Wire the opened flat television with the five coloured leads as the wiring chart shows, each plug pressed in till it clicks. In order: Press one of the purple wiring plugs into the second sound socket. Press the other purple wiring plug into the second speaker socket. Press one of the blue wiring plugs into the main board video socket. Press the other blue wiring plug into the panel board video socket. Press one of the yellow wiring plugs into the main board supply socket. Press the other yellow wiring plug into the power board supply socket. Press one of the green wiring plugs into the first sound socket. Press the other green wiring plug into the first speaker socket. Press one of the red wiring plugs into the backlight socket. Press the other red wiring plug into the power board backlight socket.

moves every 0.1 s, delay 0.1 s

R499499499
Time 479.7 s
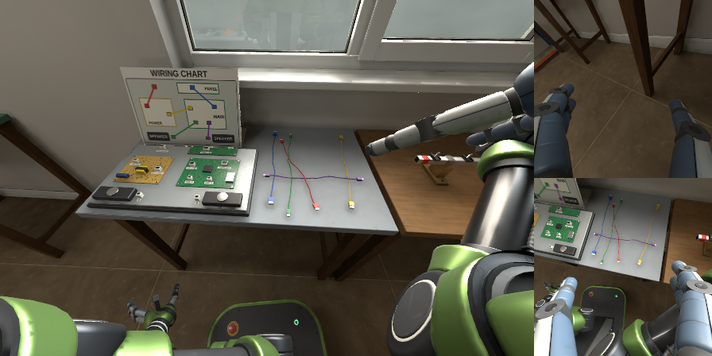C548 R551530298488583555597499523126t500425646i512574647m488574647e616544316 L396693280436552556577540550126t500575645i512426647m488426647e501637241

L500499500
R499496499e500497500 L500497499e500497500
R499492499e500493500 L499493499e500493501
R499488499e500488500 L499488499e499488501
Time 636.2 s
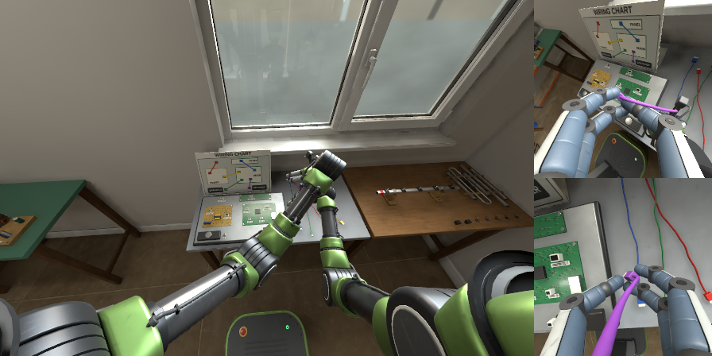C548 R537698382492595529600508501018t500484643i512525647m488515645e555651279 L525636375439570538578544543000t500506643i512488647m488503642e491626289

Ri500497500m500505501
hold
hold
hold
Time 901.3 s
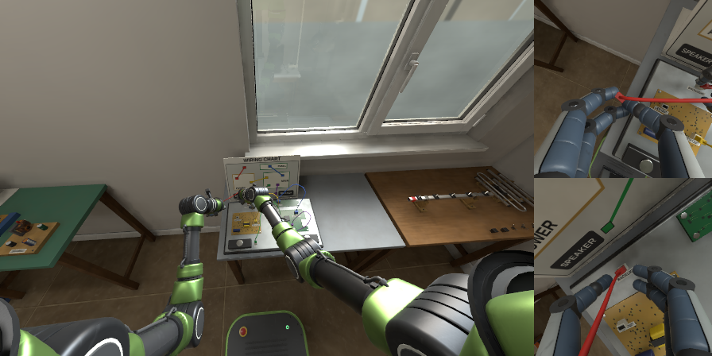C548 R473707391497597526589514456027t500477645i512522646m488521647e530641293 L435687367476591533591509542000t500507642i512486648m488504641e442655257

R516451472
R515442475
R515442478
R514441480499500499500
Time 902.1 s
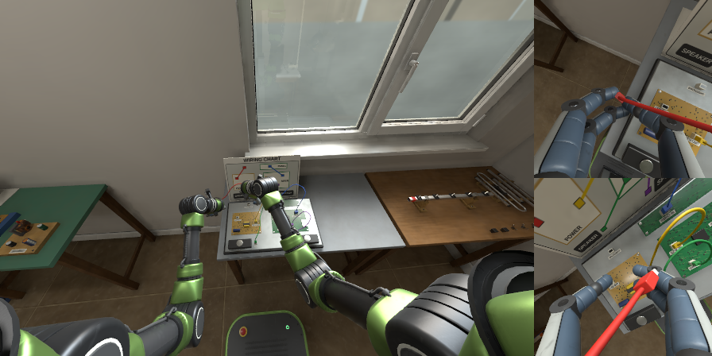C548 R482673378497596529590516459027t500477645i512522646m488521647e537649280 L435687367476591533591509542000t500507642i512486648m488504641e442655257

R539470462508495499500
R544479459509495498500
R547487457509495498500
R549491457509495498500
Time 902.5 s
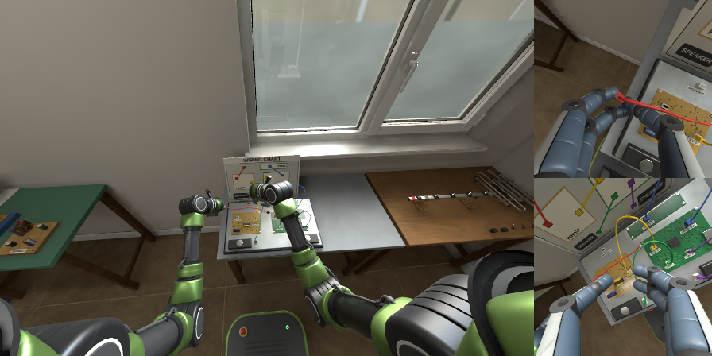C548 R495665366496592538592519465027t500477645i512522646m488521647e545654267 L435687367476591533591509542000t500507642i512486648m488504641e442655257

R549494456509495498500
R549496456509495498500 L502500498
R548498455509494498500 L511505495499498500500
R547498454509494498500 L522511491499496500500
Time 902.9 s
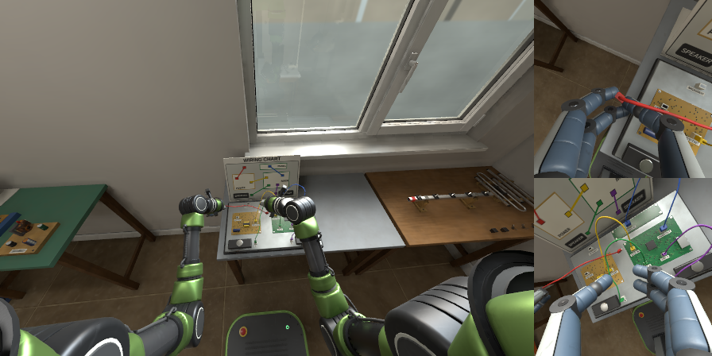C548 R508663355495589546594520471027t500477645i512522646m488521647e552656254 L435687367476591533591509542000t500507642i512486648m488504641e442655258

R545499452509494498500 L540515490499492500500
R542499451509494498500 L553517491501488500500
R538500451509495499500 L558521497502487500500
R533500454509496500500 L554525502502488500500
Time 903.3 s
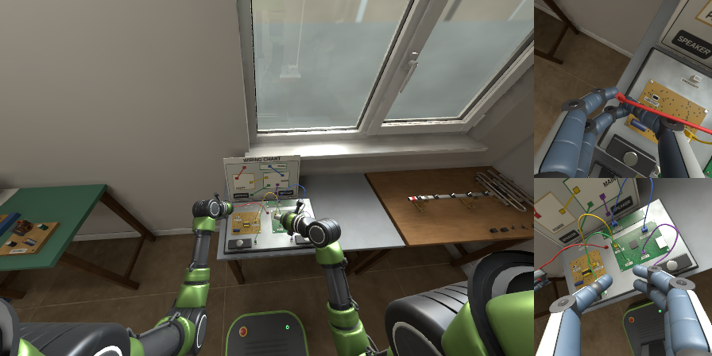C548 R522663341493584554596521480027t500477645i512522646m488521647e557655232 L447692365473592530586509549000t500507642i512486648m488504641e444655255

R526500460508497500500 L544527506501490500500
R519500468506498501500 L532525507501493500500
R512499479 L520518505
R506499488502500500500
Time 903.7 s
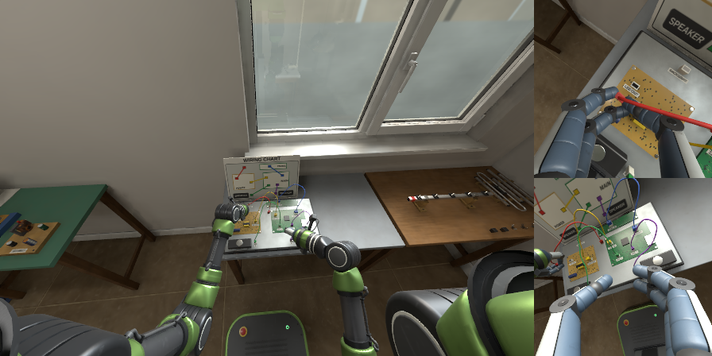C548 R530663329490579560596523485027t500477645i512522646m488521647e555649212 L460700367469591528581509559000t500507642i512486648m488504641e446655256

L504503501500499499500
hold
R500500499
hold
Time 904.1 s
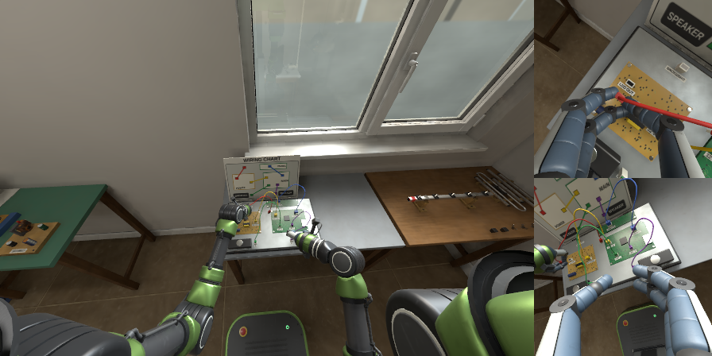C548 R531663327491579561596523485027t500477645i512522646m488521647e554647208 L462702367470591527580509560000t500507642i512486648m488504641e447655257

hold
hold
hold
R500500498 L499499499
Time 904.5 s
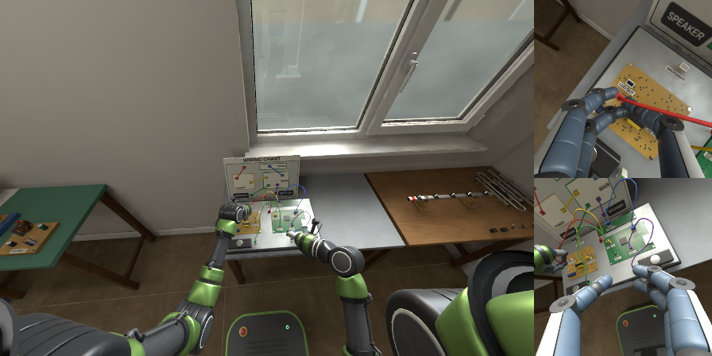C548 R531663327491579561596523485027t500477645i512522646m488521647e554647208 L462702367470591527580509560000t500507642i512486648m488504641e447655257

hold
hold
hold
L500489499499501502500
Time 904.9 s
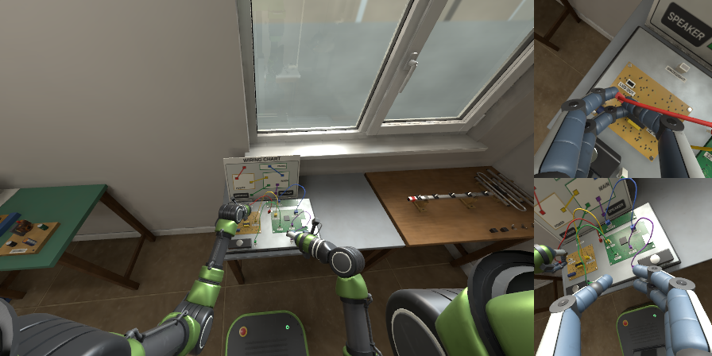C548 R531663327491579561596523485027t500477645i512522646m488521647e554647207 L462702367470591527580509560000t500507642i512486648m488504641e447655257

L500478500499501504500
L501461501498501506500
L502450502498502509500
L504442502497502511500
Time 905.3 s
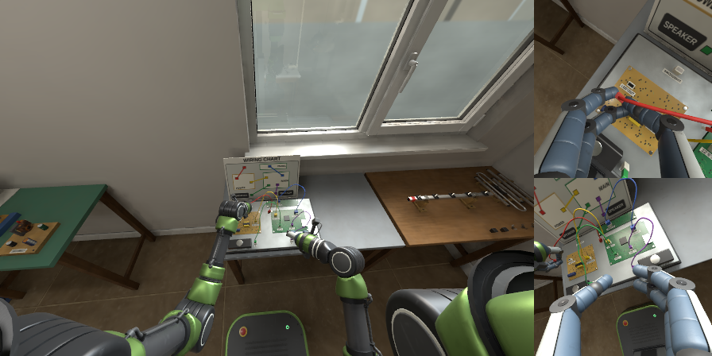C548 R531663327491579561596523485027t500477645i512522646m488521647e554647207 L462695367466590526580513558000t500507642i512486648m488504641e448654258

L506439502496502514500
L510438503496503516500
L514439504496504518500
L518440506498506519500
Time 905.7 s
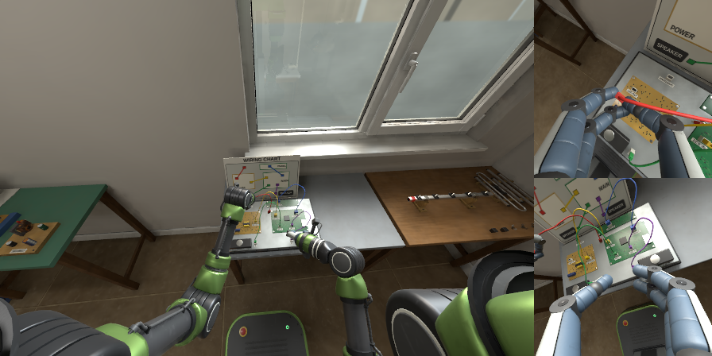C548 R531663327491579561596523485027t500477645i512522646m488521647e554647207 L463676369454585525579526555000t500507642i512486648m488504641e451652265

L522442507499507518500
L524442508501507516500
L526443509503506514500
L528445510504506513500
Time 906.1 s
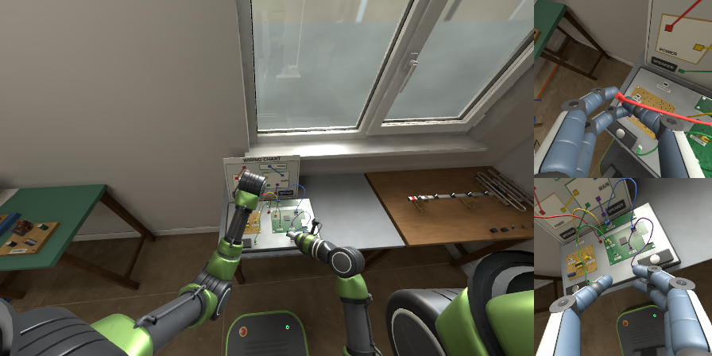C548 R531663327491579561596523485027t500477645i512522646m488521647e554647207 L471656371440574529576543549000t500507642i512486648m488504641e460647277

L531447510504506512500
L533452510503506512500
L533458510501505512500
L530466508501504511500
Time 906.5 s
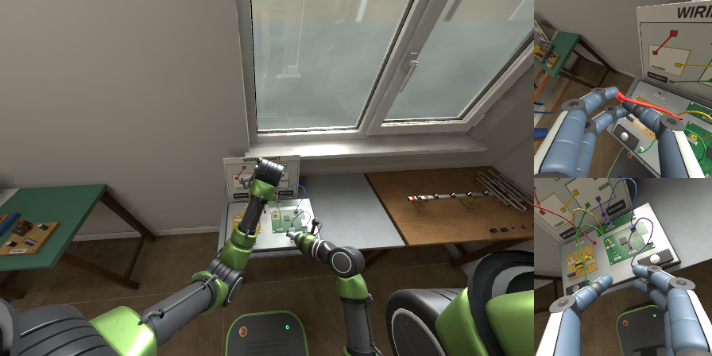C548 R531663327491579561596523485027t500477645i512522646m488521647e554647207 L480640375433565535573551546000t500507642i512486648m488504641e469641284

L525473507501503509500
R499500499 L519480505501503506500
L514484503501502504500
hold
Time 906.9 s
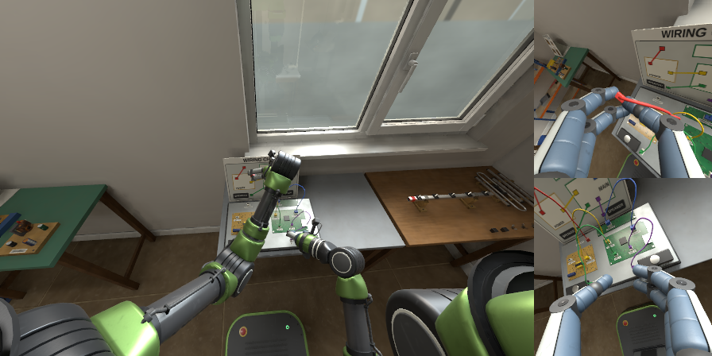C548 R531663327491579561596523485027t500477645i512522646m488521647e554647207 L487633377429559538570557544000t500507642i512486648m488504641e475637288

L504494500
hold
hold
hold
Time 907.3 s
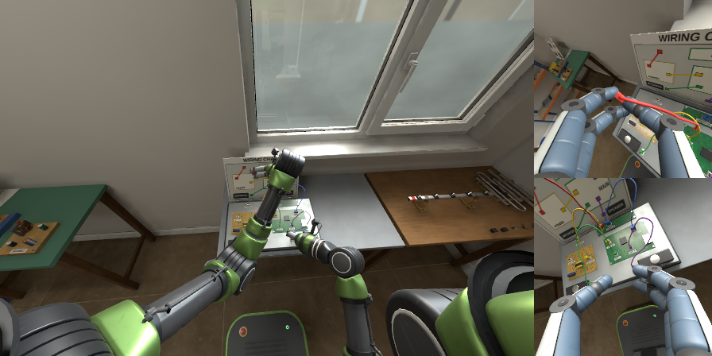C548 R531663327491579561596523485027t500477645i512522646m488521647e554647207 L488632378428558538569557544000t500507642i512486648m488504641e476636288

hold
hold
hold
hold
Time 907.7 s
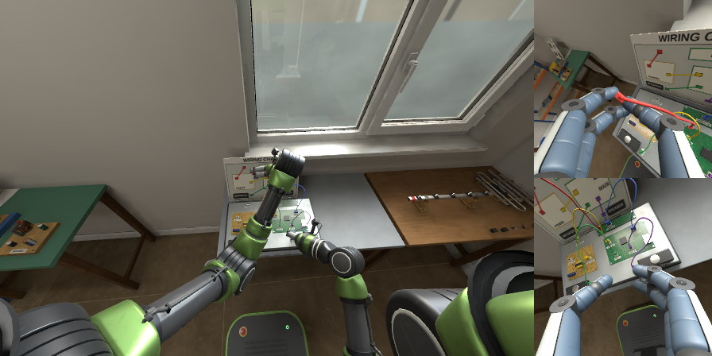C548 R531663327491579561596523485027t500477645i512522646m488521647e554647207 L488632378428558538569557544000t500507642i512486648m488504641e476636288

hold
hold
hold
hold
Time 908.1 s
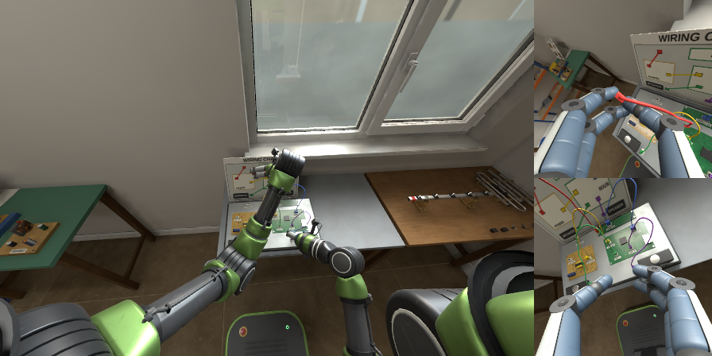C548 R531663327491579561596523485027t500477645i512522646m488521647e554647207 L488632378428558538569557544000t500507642i512486648m488504641e476636288

hold
hold
hold
hold
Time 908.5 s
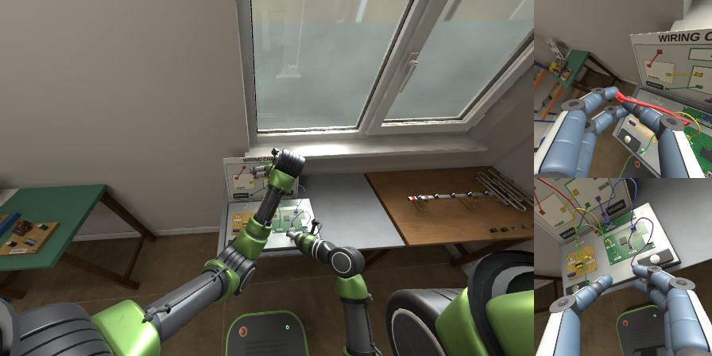C548 R531663327491579561596523485027t500477645i512522646m488521647e554647207 L488632378428558538569557544000t500507642i512486648m488504641e476636288

hold
hold
hold
hold
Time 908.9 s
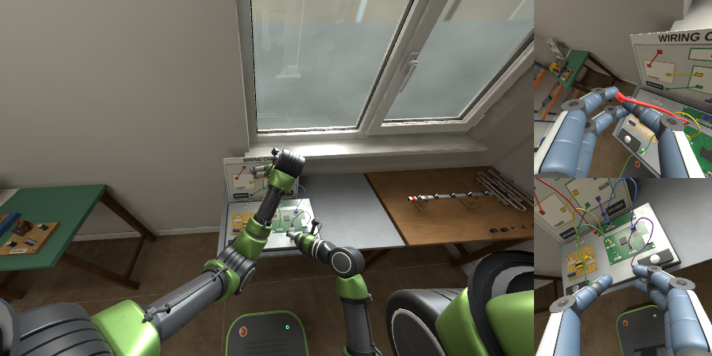C548 R531663327491579561596523485027t500477645i512522646m488521647e554647207 L488632378428558538569557544000t500507642i512486648m488504641e476636288

hold
hold
hold
hold
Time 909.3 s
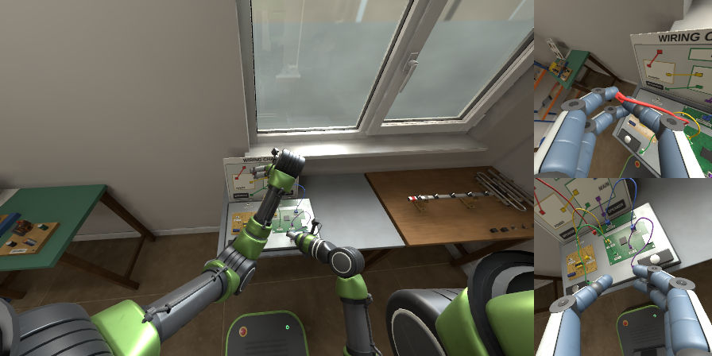C548 R531663327491579561596523485027t500477645i512522646m488521647e554647207 L488632378428558538569557544000t500507642i512486648m488504641e476636288

hold
hold
hold
hold
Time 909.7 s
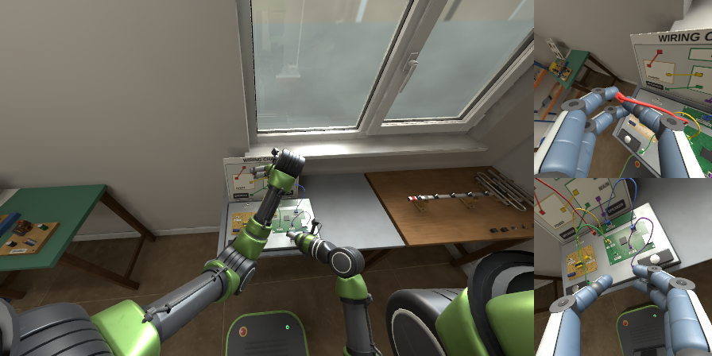C548 R531663327491579561596523485027t500477645i512522646m488521647e554647207 L488632378428558538569557544000t500507642i512486648m488504641e476636288

hold
hold
Rt500498500i500502500m500502500 L499495499
L499491499499500500500
L499485499499499500500
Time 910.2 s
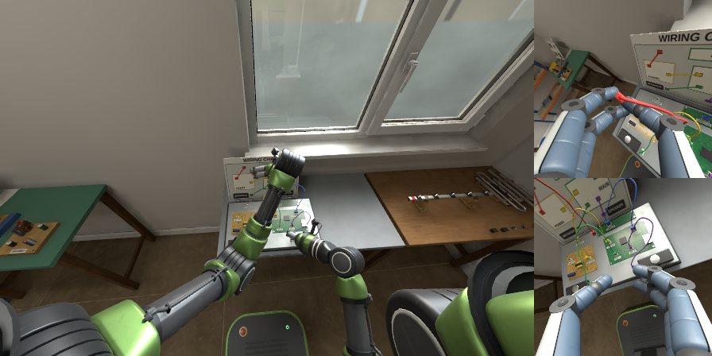C548 R531663327491579561596523485030t500476645i512523646m488523647e554647207 L488631378428558538569557544000t500507642i512486648m488504641e476636289

L500481499
L500476498499498499500
L500472498
L499469498
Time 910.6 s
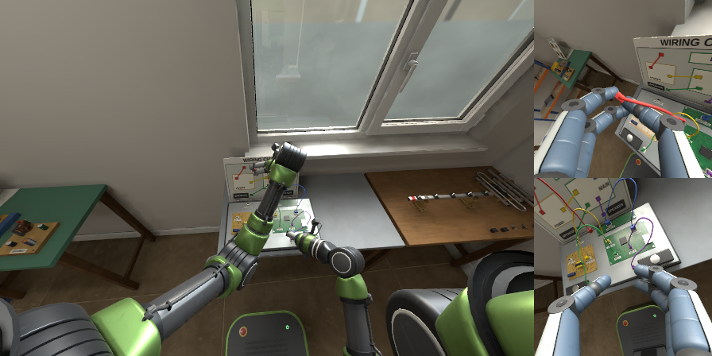C548 R531663327491579561596523485031t500475645i512524646m488523647e554647207 L489625378428559536569557544000t500507642i512486648m488504641e478633291

R498499501 L499468498
R493502509503499501500 L499468498
R485505521505498502500 L499467498501501501500
R475509535509496503500 L499468500502502501500
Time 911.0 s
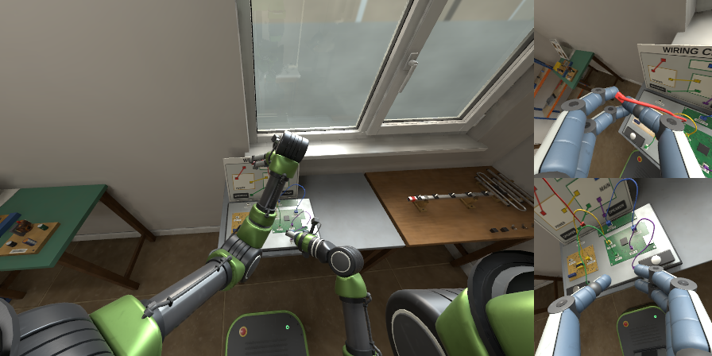C548 R530663329490578562596524486031t500475645i512524646m488523647e554648208 L488616378428559536569557544000t500507642i512486648m488504641e480629294

R466510547512495504500 L498468500504504502500
R458511553513494504500 L497469500505504502500
R453510555514495505500 L496469499506504502500
R451509551513495504500 L496473498506504502500
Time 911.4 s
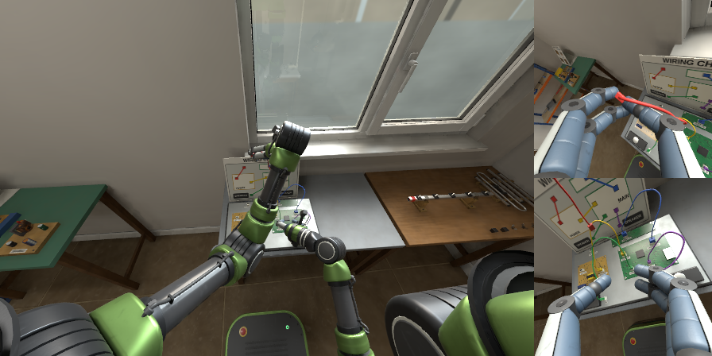C548 R520667343484570570596529493031t500475645i512524646m488523647e557651217 L488606378428557541570557544000t500507642i512486648m488504641e482626297

R453507546512496504500 L497478497505503502500
R459504537510497504500 L497483496504503502500
R466503528508498503500 L498487496503502502500
R477501517 L498491497
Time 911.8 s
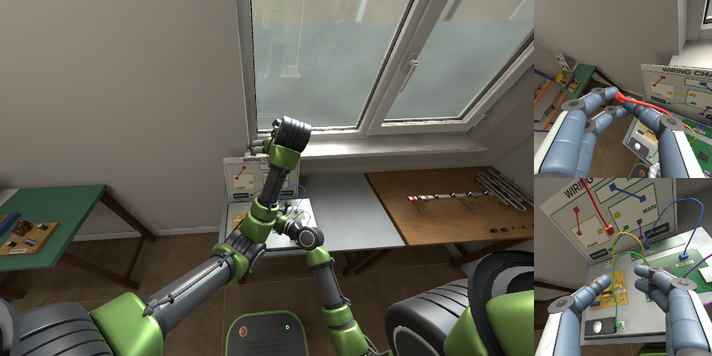C548 R505669358478559577594533501031t500475645i512524646m488523647e558655233 L487599377429552547570556544000t500507642i512486648m488504641e483625297

hold
L499497499501500500500
hold
hold
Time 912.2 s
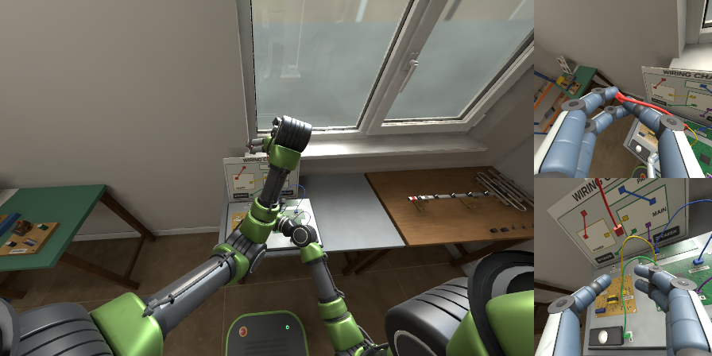C548 R502669361477557579594534503031t500475645i512524646m488523647e557656236 L487598377429552548570556544000t500507642i512486648m488504641e483625297

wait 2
L499500498
hold
R499499499
hold
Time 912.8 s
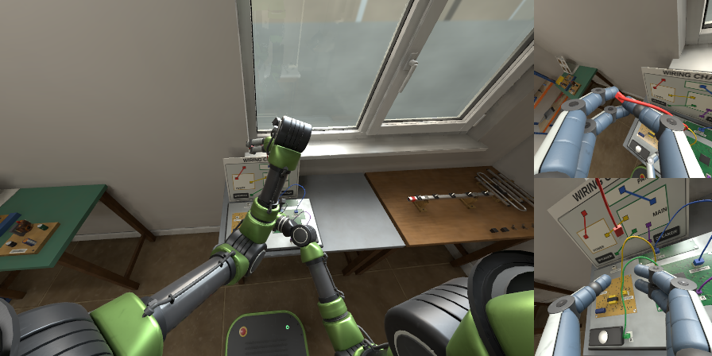C548 R502669361477557579594534503031t500475645i512524646m488523647e557656236 L487598377429551548570556545000t500507642i512486648m488504641e483625297

hold
R497495506496499501500
R496491514492498501500 L499499499
R497488524485498501500
R499488530480499500500
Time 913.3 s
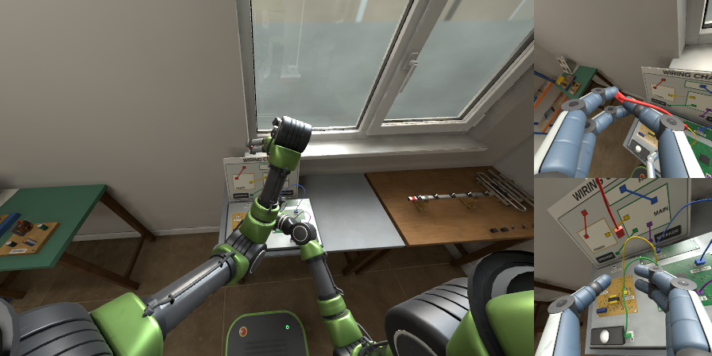C548 R501668363476561576594535502031t500475645i512524646m488523647e555656242 L487598377429551548570556545000t500507642i512486648m488504641e483625297

R502488533477500499500
R503488533475500497500
R502489531475499495500
R501491528476499493500
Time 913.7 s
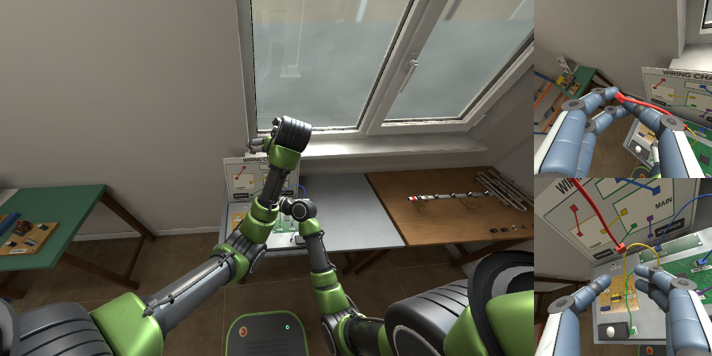C548 R501665373476577559594534495031t500475645i512524646m488523647e550655262 L487598377429551548570556545000t500507642i512486648m488504641e483625297

R500495523478498492500
R499499517481498493500
R499502512485498494500
R499502508489499495500
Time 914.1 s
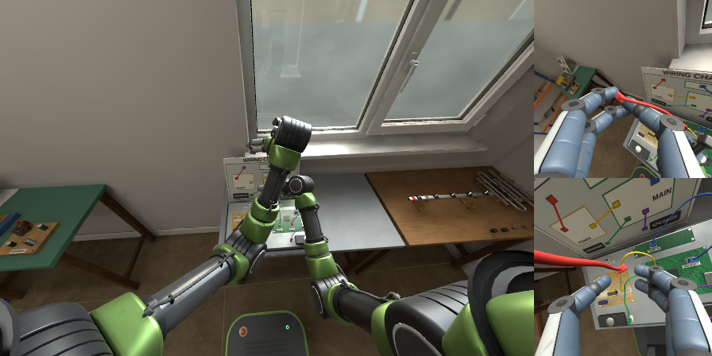C548 R502664379481590539596525490031t500475645i512524646m488523647e546651279 L487598377429551548570556545000t500507642i512486648m488504641e483625296

R499502505
hold
R499500500
hold
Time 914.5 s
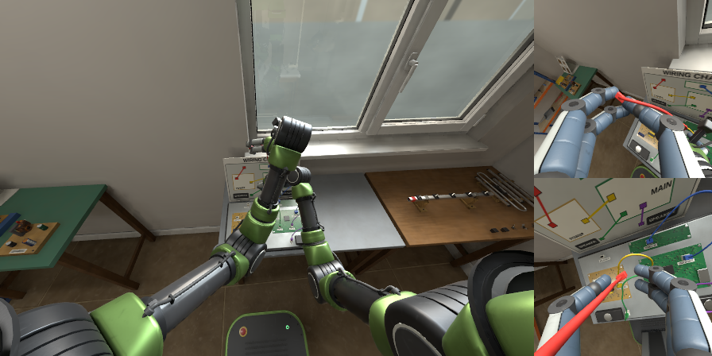C548 R502665381484593532597520489031t500475645i512524646m488523647e545649283 L487598377429551548570556545000t500507642i512486648m488504641e483625296

hold
R498499498499496500500t500504500i500496500m500495500
R498498497499493500500
R498498498499493500500t500504500i500496500
Rm500498499
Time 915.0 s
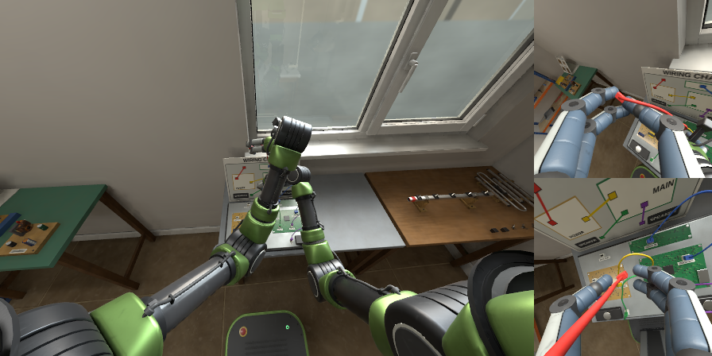C548 R501665381483594531598520491026t500478645i512521646m488520647e545649284 L487598377429551548570556545000t500507642i512486648m488504641e483625296

R499499498500498500500t500509497i500493498m500493498
Rt500502500i500498500m500498500
Rt500506498i500495499m500495499
Rt500497502i500502501m500503501
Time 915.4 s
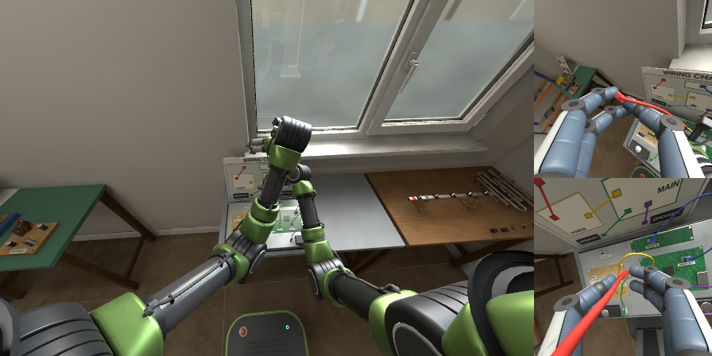C548 R501665381482594530598520495015t500484644i512516646m488515646e545648285 L487598377429551548570556545000t500507642i512486648m488504641e483625296

Rt500501502i500498501m500498501
R499500499500502500500t500501502i500497501m500497501
R499500498500504500500t500504500
R499500498t500506500i500495500m500495500
Rt500506500i500495500m500495500
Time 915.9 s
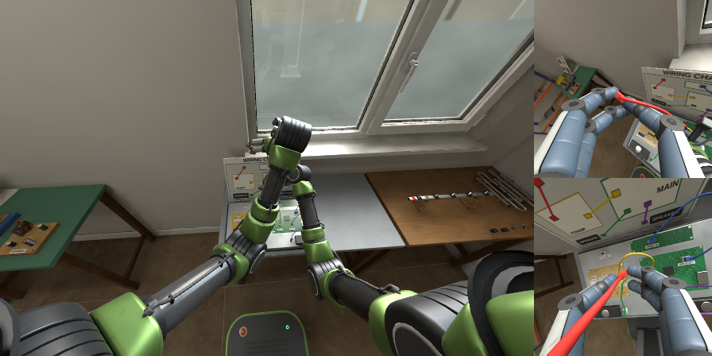C548 R501665381483594530598520493010t500486646i512513647m488512647e545649284 L487598377429551548570556545000t500507642i512486648m488504641e483625296

Rt500500499i500499500m500495500
Rt500499499m500495500
Rt500507497i500493497m500496498
Rt500520491i500485493m500489494
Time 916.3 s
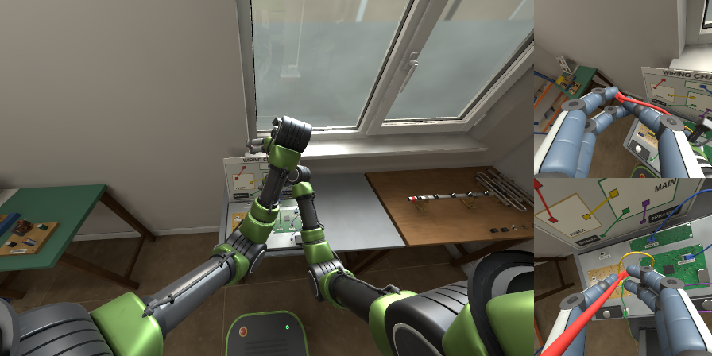C548 R501665381483594530598520492006t500486645i512513647m488507647e545649284 L487598377429551548570556545000t500507642i512486648m488504641e483625296

Rt500530484i500476489m500482489
Rt500529482i500472485m500482489
Rt500525484i500469484m500486492
Rt500523486i500467483
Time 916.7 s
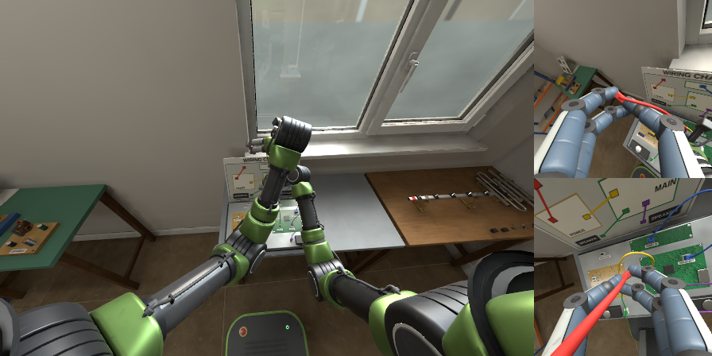C548 R501665381483594530598520492000t500494643i512515648m488498642e545649284 L487598377429551548570556545000t500507642i512486648m488504641e483625296

hold
hold
R497500499500502496500 L492502500500499497500
R494502499500505492500 L484506502500499494500
R490502500500508487500 L472511504499498490500
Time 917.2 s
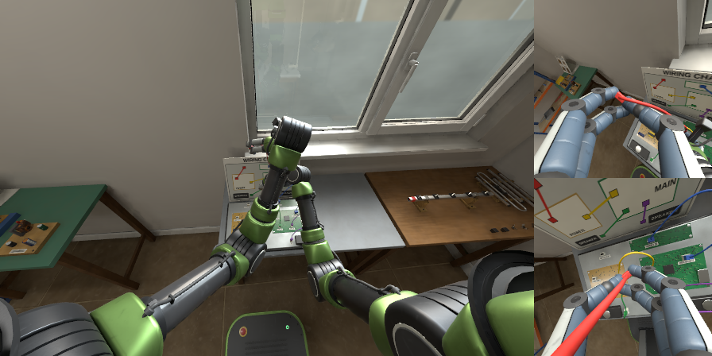C548 R501665381485594530598519491000t500494643i512515648m488498642e544648284 L487598377429552547571555545000t500507642i512486648m488504641e482626297

R486502501501511483500 L462517506498497487500
R483500502502514482500 L454522507497496486500
R480498502504515482500 L450527507496496485500
R478495502505515485500t500522487i500467482 L449531506495496486500
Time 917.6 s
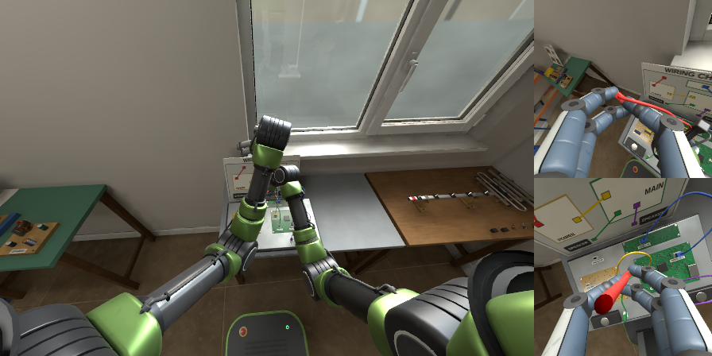C548 R498666381501595531598505482000t500494643i512515648m488498642e540648285 L478603379434561545575548546000t500507642i512486648m488504641e476628298

R477493502505514488500 L449533504495497487500
R475492504505513492500 L449536503494498488500
R474493504505511495500 L450537503494499490500
R474496505504509498500 L451540504494499490500
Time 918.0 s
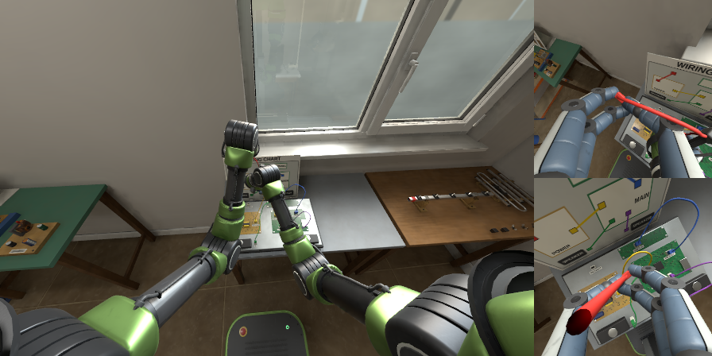C548 R492665382520592534594492466000t500494643i512515648m488498641e534645286 L462613381442572539580539546000t500507642i512486648m488504641e463633298

R474500505503508499500t500522488i500466481 L453540505495499491500
R474504505502506500500 L454542506496499490500
R474507505501505500500 L456543506497499490500
R475511505500505500500 L457545506498499490500
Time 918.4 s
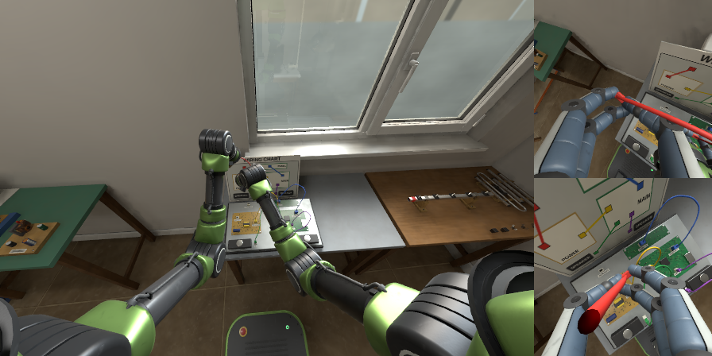C548 R483665385526590535590491457000t500494643i512515648m488497641e527642289 L446628383451580533583532545000t500507642i512486648m488504641e450638294

R476515505500505501500 L458546506499499490500
R478520505499505501500 L461548507501498489500
R481525506499505500500 L464549507502498489500
R484531506499505500500 L469552509502497489500
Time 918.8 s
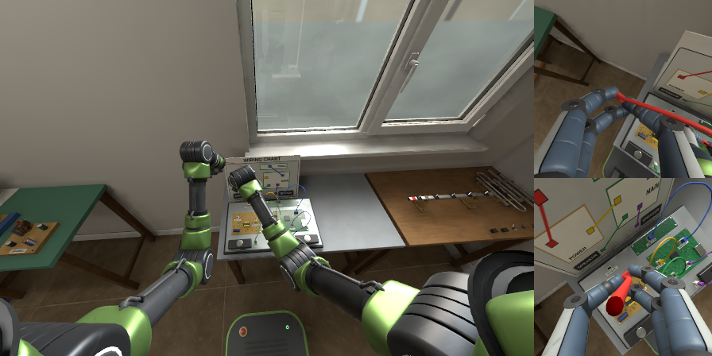C548 R476669386527590533588491452000t500494643i512515648m488497641e524640291 L435641385459585532586525545000t500507642i512486648m488504641e444641290

R488537505500505500500 L474554510502498490500
R492540504500505500500 L479557510502498491500
R494541503500504500500 L483558509502498493500
R496540502501504500500 L486559508501498494500
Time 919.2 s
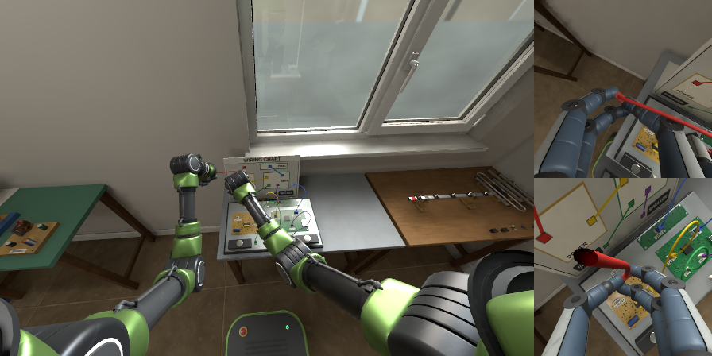C548 R472680388529591530585490448000t500494643i512515648m488497641e521638292 L426658388468589532587514548000t500507642i512486648m488504641e438644285

R497539501 L488560506500498496500
R499537499501502501500t500522488i500466480 L490557504
R500534498 L492553502499499499500
R501529497500501501500 L494544501
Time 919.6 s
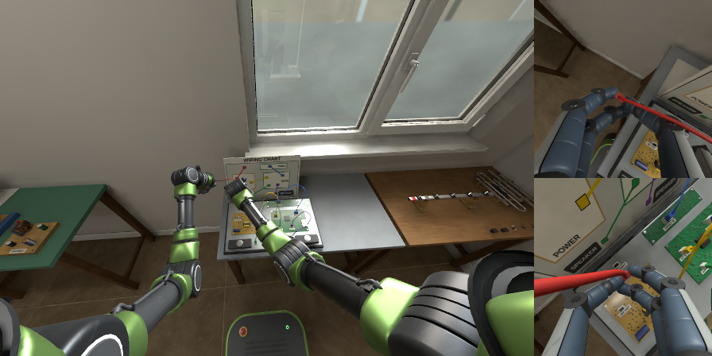C548 R470694389530591530583490444000t500493644i512515648m488497641e520637293 L421679391472591531586509550000t500507642i512486648m488504641e437646281

R502524497 L496535501
R502515498 L498522500
R502508498 L500511500
hold
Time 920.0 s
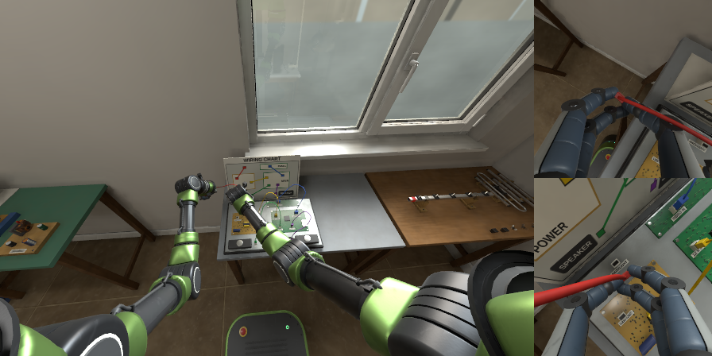C548 R471701388530591529582491444000t500493644i512514647m488497641e520637293 L420689391472591531586510550000t500507642i512486648m488504641e436646281

hold
L501499499
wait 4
R502498499t500521488i500465479 L502498499
hold
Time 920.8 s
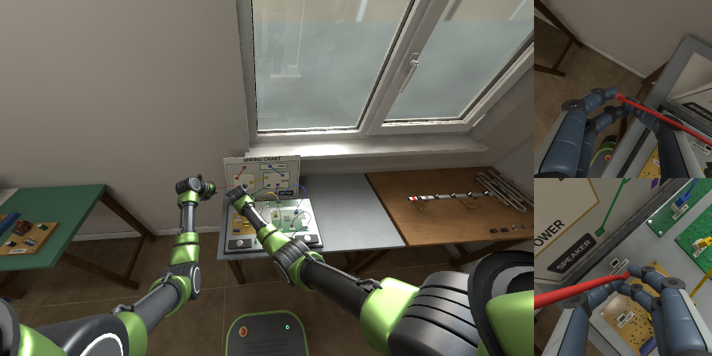C548 R471702388530591529582491444000t500493644i512514647m488497641e520637293 L420690392472591531586509550000t500507642i512486648m488504641e436646281

hold
hold
hold
R502503504499498502500
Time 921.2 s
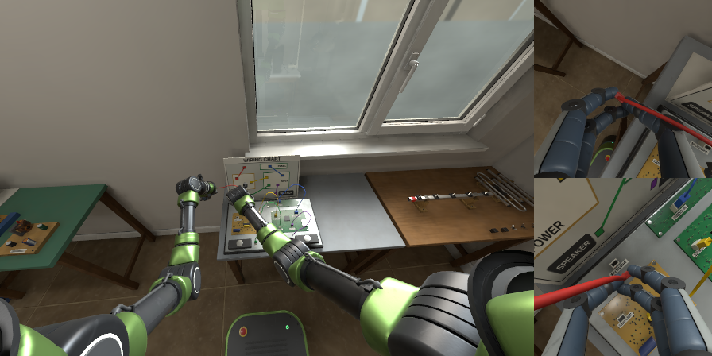C548 R471701388530591529582491444000t500493644i512514647m488497641e520637293 L420690392472591531586509550000t500507642i512486648m488504641e436646281

R503506509498496505500
R503509514498494507500
R503510516498494508500
R503511514498495506500
